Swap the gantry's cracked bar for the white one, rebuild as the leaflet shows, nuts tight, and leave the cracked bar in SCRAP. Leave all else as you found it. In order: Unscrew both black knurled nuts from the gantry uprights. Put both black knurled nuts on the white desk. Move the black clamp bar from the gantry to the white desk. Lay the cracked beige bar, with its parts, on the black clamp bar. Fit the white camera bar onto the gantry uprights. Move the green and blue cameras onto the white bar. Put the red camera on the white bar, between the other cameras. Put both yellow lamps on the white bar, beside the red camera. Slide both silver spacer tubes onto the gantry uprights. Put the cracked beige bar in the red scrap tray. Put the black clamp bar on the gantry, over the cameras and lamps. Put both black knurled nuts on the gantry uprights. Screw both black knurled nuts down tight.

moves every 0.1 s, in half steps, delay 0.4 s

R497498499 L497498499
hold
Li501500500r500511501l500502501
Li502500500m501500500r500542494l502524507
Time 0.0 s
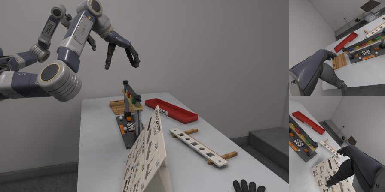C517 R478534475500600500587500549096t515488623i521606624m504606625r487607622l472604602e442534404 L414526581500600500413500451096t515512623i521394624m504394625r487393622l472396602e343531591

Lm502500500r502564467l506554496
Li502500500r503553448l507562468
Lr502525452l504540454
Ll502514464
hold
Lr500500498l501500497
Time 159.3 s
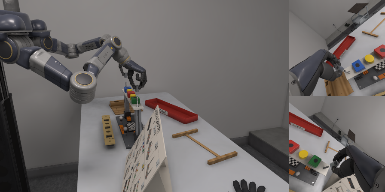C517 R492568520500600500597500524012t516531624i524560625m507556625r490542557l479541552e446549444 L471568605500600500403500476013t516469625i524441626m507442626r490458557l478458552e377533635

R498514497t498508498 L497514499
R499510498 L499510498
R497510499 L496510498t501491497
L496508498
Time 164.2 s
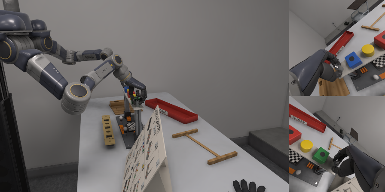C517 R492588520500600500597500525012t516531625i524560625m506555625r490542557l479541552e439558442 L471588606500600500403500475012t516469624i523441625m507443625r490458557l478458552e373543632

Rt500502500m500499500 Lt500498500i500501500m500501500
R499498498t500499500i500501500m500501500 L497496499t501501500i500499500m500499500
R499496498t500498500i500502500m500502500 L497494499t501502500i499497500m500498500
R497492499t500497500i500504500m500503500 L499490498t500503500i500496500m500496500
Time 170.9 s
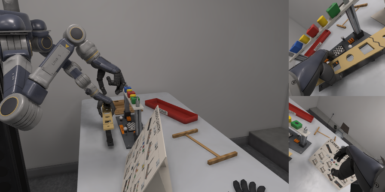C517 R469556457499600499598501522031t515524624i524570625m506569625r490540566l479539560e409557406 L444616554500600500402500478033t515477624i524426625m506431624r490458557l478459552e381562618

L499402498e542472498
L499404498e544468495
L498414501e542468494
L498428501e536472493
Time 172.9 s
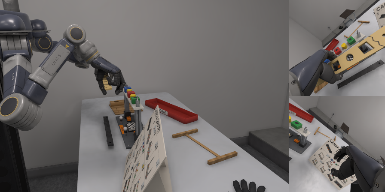C517 R469556457499600499598501522031t515524624i524570625m506569625r490540566l479539560e408557406 L445569554500600500402500478033t516477624i523426625m506431625r490457556l478459551e400547618

B519538445
B522544436
B524547430
Lt501487497 B525548428
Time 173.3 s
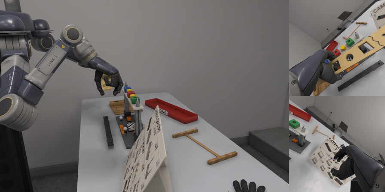C517 R467556455500600500599500516031t515524624i524570625m506569625r490540566l479539560e405557408 L448568553500600500401500484033t516477624i523426625m506431625r490457556l478459551e405547621

B524547430
L497498499 B522544435
R497498499 B519538443
B515531454
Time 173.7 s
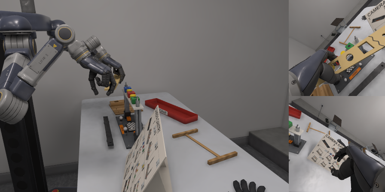C517 R460556455499600500600501496031t515524624i524570625m506569625r490540566l479539560e391557420 L462569555500600500400500504033t516477624i523426625m506431625r490457556l478459551e430547628

B510522468
B505511483
hold
hold
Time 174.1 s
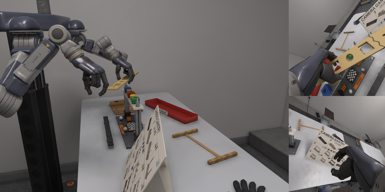C517 R454556455499600500597501477031t515524624i524570625m506569625r490540566l479539560e378558434 L475569553500600500403500523033t515476624i523426625m506431625r490457556l478459551e459547630

hold
hold
hold
hold
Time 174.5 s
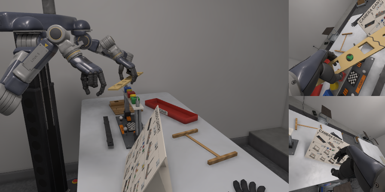C517 R453556455499600500596501473031t515524624i524570625m506569625r490540566l479539560e375558439 L477569552500600500404500527033t515476624i523426625m506431625r490457556l478459551e468547630

hold
hold
hold
L511500517500496500500
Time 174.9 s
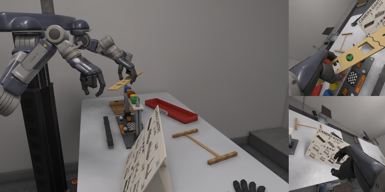C517 R452556455499600500596501473031t515524624i524570625m506569625r490540566l479539560e375557439 L477569552500600500404500527033t515476624i523426625m506431625r490457556l478459551e467547630

L526502536500492500500
L542506556500486500500
L554510570500482500500e458506564
L561518577500478500500e452508565
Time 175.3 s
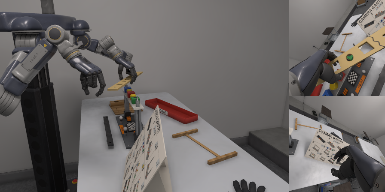C517 R452556455499600500596501473031t515524624i524570625m506569625r490540566l479539560e375557439 L477569552500600500404500527033t515476624i523426625m506431625r490457556l478459551e467547630

L563526581499478498500e446510560
L562536579499478498500e445514551
L560544576502478499500e449516539
L556552573502478499500e453518526
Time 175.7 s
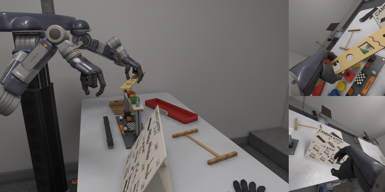C517 R452556455499600500596501473031t515524624i524570625m506569625r490540566l479539560e375557439 L487571565499600500401499515033t515476624i523426625m506431625r490457556l478459551e461549640

L554556570500478500500e457520522
L555558569499478498500e464518514
L555560569501478497500e469516508
L553560568502478499500e478516503
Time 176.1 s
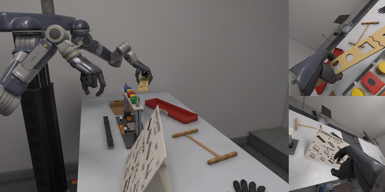C517 R452556455499600500596501473031t515524624i524570625m506569625r490540566l479539560e375557439 L501580582499600500400499499033t515476624i523426625m506431625r490457556l478459551e449552651

L551560567500478500500e484514498
L554560567499478498500e491514494
L554560567501478497500e499512491
L553560568502476499500e507510488
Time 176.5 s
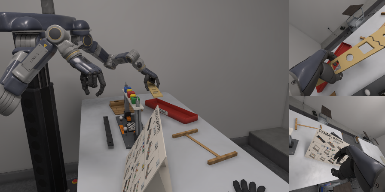C517 R452556455499600500596501473031t515524624i524570625m506569625r490540566l479539560e375557439 L513593597499600500402499482033t515476624i523426625m506431625r490457556l478459551e440556655

L554560567499476498500e513508484
L554558567499478498500e518506481
L553558566502480499500m500500501e524502479
L548552557501480497500e529500476
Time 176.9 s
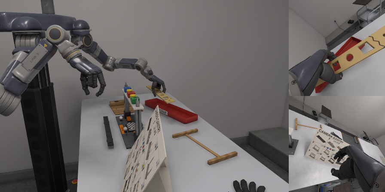C517 R452556455499600500596501473031t515524624i524570625m506569625r490540566l479539560e375557439 L525607612499600500406500466033t515476624i523426625m506431625r490457556l478459551e438559654

L542542549501482497500
L530528535501488497500m500502499
L519516521499492498500
L508506509
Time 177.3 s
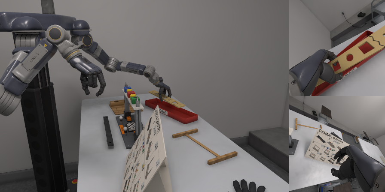C517 R452556455499600500596501473031t515524624i524570625m506569625r490540566l479539560e375557439 L536621627499600500413499451033t515476624i523426625m506430625r490457556l478459551e442560650

hold
L499496498502500499500
hold
hold
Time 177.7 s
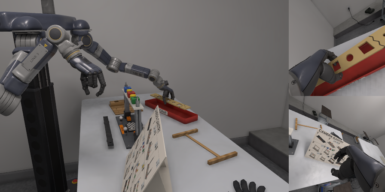C517 R453556455499600500596501473031t515524624i524570625m506569625r490540566l479539560e375557439 L542627634500600499417499444033t515476624i523426625m506430625r490457556l478459551e446560646

hold
hold
L497496499
L496494498
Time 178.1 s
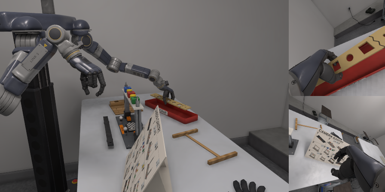C517 R452556455499600500596501473031t515524624i524570625m506569625r490540566l479539560e375557439 L542627634500600500417500444033t515476624i523426625m506430625r490457556l478459551e447560646

hold
hold
hold
L498516501
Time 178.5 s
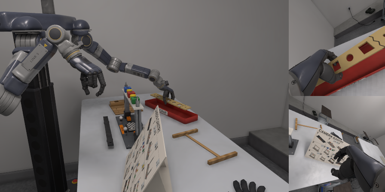C517 R452556455499600500596501473031t515524624i524570625m506569625r490540566l479539560e375557439 L542627634500600500417500444033t515476624i523426625m506430625r490457556l478459551e447560646

L497534502
L496540501
L496538501
L497534499
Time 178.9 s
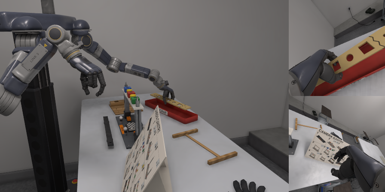C517 R452556455499600500596501473031t515524624i524570625m506569625r490540566l479539560e375557439 L542627634500600500417500444033t515476624i523426625m506430625r490457556l478459551e447560646

L497528499
L498522501
L498516501e510498493
L497510499e511496498
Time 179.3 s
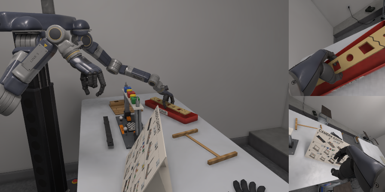C517 R453556455499600500596501473031t515524624i524570625m506569625r490540566l479539560e375557439 L542636634500600500417500444033t515476624i523426625m506430625r490457556l478459551e447562643

L498504501e505500497
hold
L497498499
L497498499
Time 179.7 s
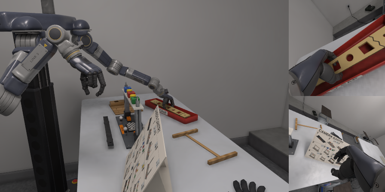C517 R452556455499600500596501473031t515524624i524570625m506569625r490540566l479539560e375557439 L542641634500600500417500444033t515476624i523426625m506430625r490457556l478459551e448563641

hold
Lt501490498i500507499m500501500
Lt500497499i500502500
Lt500501500i500499500m500499500
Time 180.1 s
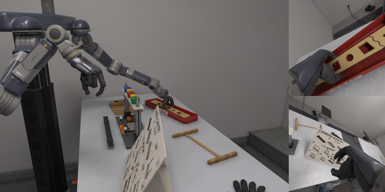C517 R452556455499600500596501473031t515524624i524570625m506569625r490540566l479539560e375557439 L542642634500600500417500444033t515476624i523426625m506430625r490457556l478459551e448563641

Lt500502500i499498500m500498500
Lt500503500i500497500m500496500
Lt500504500i500496500m500495500
Lt500509500i500492500m500491500r500501502l500500501
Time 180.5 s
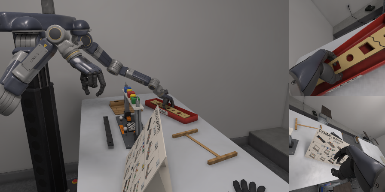C517 R452556455499600500596501473031t515524624i524570625m506569625r490540566l479539560e375557439 L542642634500600500417500444035t515477624i524425625m506430625r490457556l478459551e448563640

Lt500508500i500492500m500492500r500502506l501502506
Lt500505500i500497500m500493500r500501505l501502505
Li500502500m500496500r500501503l500501503
Li500504500r500500502l500500502
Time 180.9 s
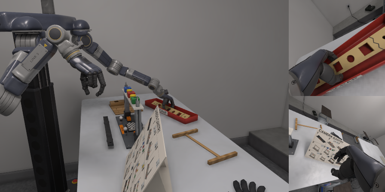C517 R452556455499600500596501473031t515524624i524570625m506569625r490540566l479539560e375557439 L542642634500600500417500444043t515481624i524421625m506426625r490457556l478459551e448563640

Lm500500499r500500502
L498496501m500501500r500500502
L498494501r500500502l501500502
L497490499r500500502
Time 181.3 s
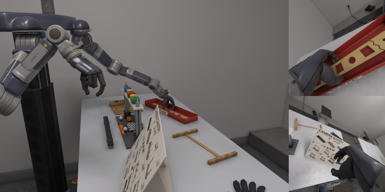C517 R452556455499600500596501473031t515524624i524570625m506569625r490540566l479539560e375557439 L542642634500600500417500444056t515487624i524416625m506417625r490459562l478461556e448563641

L497486499m500501500
L498482501r500501501
L498470501r500501501
L497456499
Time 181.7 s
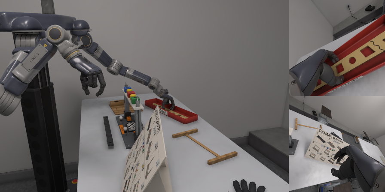C517 R452556455499600500596501473031t515524624i524570625m506569625r490540566l479539560e375557439 L542641634500600500417500444054t515487624i524419625m506418625r490459564l478461558e448563641

L497434499e501482523
L500416500e502474528
L498402501e503470527
L498396501e505468526
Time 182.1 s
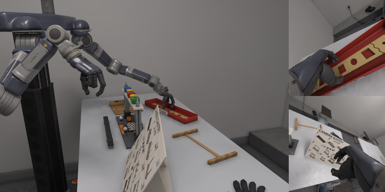C517 R452556455499600500596501473031t515524624i524570625m506569625r490540566l479539560e375557439 L542636634500600500417500444054t515487624i524419625m506418625r490460566l479461559e447563642

L498394501498500501500e511464524
L498394501e513462520
L499394498e515460516
L500396500e517456515
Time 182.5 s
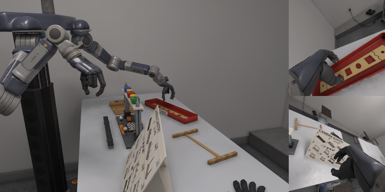C517 R452556455499600500596501473031t515524624i524570625m506569625r490540566l479539560e375557439 L542617634500600500417500444054t515487624i524419625m506419625r490460566l479461559e446558648

L498396501e519454514
L498396501e519452511
L497402499500506500500e516456509
L497416499500514500500e509460511
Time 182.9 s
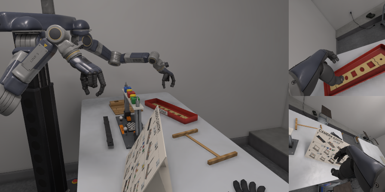C517 R452556455499600500596501473031t515524624i524570625m506569625r490540566l479539560e375557439 L542594634500600500417500444054t515487624i524419625m506419625r490460566l479461559e448550653

L498448501500524500500
L498478501500532500500
L498490501500536500500
L498494501500536500500
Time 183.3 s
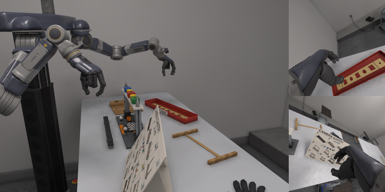C517 R452556455499600500596501473031t515524624i524570625m506569625r490540566l479539560e375557439 L542573634500600500416500446054t515487624i524419625m506419625r490460566l479461559e451540656

L497494499500536500500
L497492499500536500500
L498490501499536498500
L498492501499536498500e493494507
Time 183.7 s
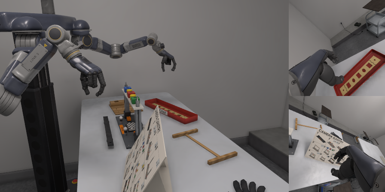C517 R452556455499600500596501473031t515524624i524570625m506569625r490540566l479539560e375557439 L542568634500600500406500465054t515487624i524419625m506419625r490460566l479461559e449537659

L498492501500536500500
L497492499500534500500
L497492499500532500500
L497494499500528500500
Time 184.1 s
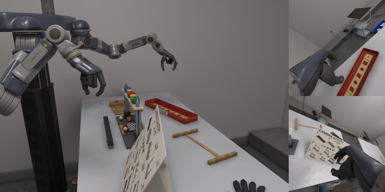C517 R452556455499600500596501473031t515524624i524570625m506569625r490540566l479539560e375557439 L542566634500600500400500495054t515487624i524419625m506419625r490460566l479461559e446538661

L497494499500520500500
L497496499500512500500
hold
hold
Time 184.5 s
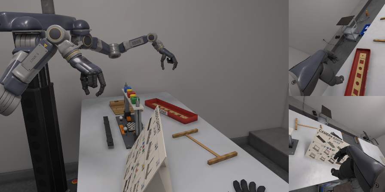C517 R452556455499600500596501473031t515524624i524570625m506569625r490540566l479539560e375557439 L542565635500600500402500520054t515487624i524419625m506419625r490460566l479461559e445537662

B500499501
B498495508
B494486520
B490476535
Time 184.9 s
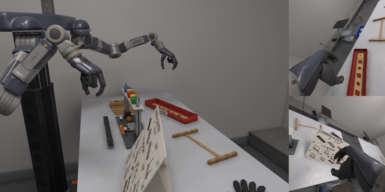C517 R452556455499600500596501473031t515524624i524570625m506569625r490540566l479539560e375557439 L542565634500600500404500527054t515487624i524419625m506419625r490460566l479461559e446537661

B488466548
B486459559
B484453567
B483450571
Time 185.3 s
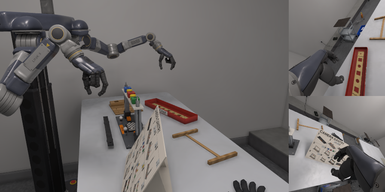C517 R455556456499600500597501477031t515524624i524570625m506569625r490540566l479539560e376557437 L537565639499600500403499523054t515487624i524419625m506419625r490460566l479461559e441537661

B483450572
B483451571
B484455566
B486460558
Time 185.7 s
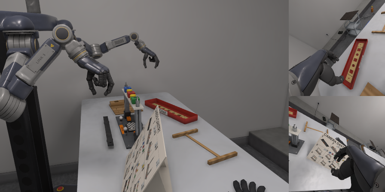C517 R460556455499600500600501495031t515524624i524570625m506569625r490540566l479539560e387558424 L507564650500600500400500505054t515487624i524419625m506419625r490460566l479461559e412537656

B489468547
B491477534
B495487519
hold
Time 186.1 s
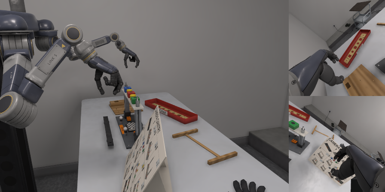C517 R467556457499600500599501514031t515524624i524570625m506569625r490540566l479539560e403557411 L477564657500600500401500486054t515487624i524419625m506419625r490460566l479461559e378537643

hold
hold
hold
hold
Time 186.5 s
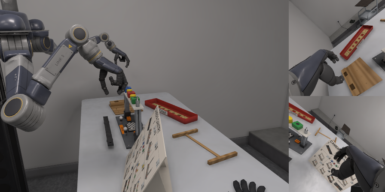C517 R471556458499600500597501525031t515524624i524570625m506569625r490540566l479539560e412557406 L459564658500600500403500475054t515487624i524419625m506419625r490460566l479461559e362537634

hold
hold
hold
hold
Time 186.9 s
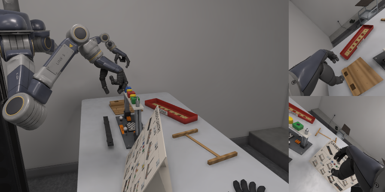C517 R471556459499600500597501525031t515524624i524570625m506569625r490540566l479539560e412557406 L459565659500600500403500476054t515487624i524419625m506419625r490460566l479461559e362537634

R493502514t500493500i499507500m501508500 L491492482
R489506531t500489500i499511500m501512500 L481486460
R484518552 L472488437
R479534567i500506500 L466498419
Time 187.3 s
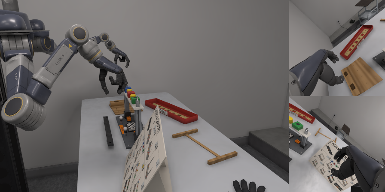C517 R471556458499600500597501525031t515524624i524570625m506569625r490540566l479539560e412557406 L459565659500600500403500476054t515487624i524419625m506419625r490460566l479461559e362537634

R480554571 L465524415e462530489
R480570568e492538532 L467552418e463540484
R482580563e477542530 L470570426e466552474
R483582554e467544529 L473580434e469558468
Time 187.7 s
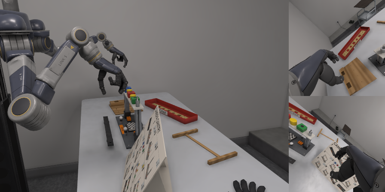C517 R469559467499600500597501525051t515514624i523580625m507581625r490540566l479539560e415558408 L455563649500600500403500476054t515487624i524419625m506419625r490460566l479461559e358538634

R484584549e462544530 L475586440e470558465
R486586548e461540528 L476586442e469558461
R487586549e464532526 L475586440e470556455
R484586549e469526523 L475586440e470554451
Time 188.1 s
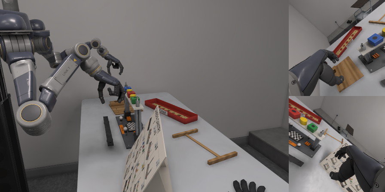C517 R465575482499600500597501525054t515513624i523581625m507581625r490540566l479539560e413566415 L449575632500600500403500475054t515487624i524419625m506419625r490460566l479461559e350547630

R484586549502502499500e476522521 L475586440e469552446
R486586548 L475586440e470548443
R486586548 L475586440e470542443
R486584548 L476584442500502500500e471532449
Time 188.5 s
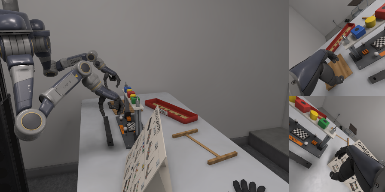C517 R462594493499600500597501525054t515513624i523581625m507581625r490540566l479539560e405575422 L444594619500600500403500475054t515487624i524419625m506419625r490460566l479461559e343560621

R487576545 L479576447e476512475
R488564539 L482564454e485492503
R490546528 L485546467e494484516
R494528516 L488530479e501486519
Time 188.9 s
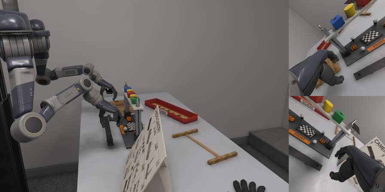C517 R459613503499600500597501524054t515513624i523581625m507581625r490540566l479539560e401579426 L439613606500600500403500476054t515487624i524419625m506419625r490460566l479461559e337571608

R496514505 L493514490e502492513
L497502495e502496506
R499498498
L499498498
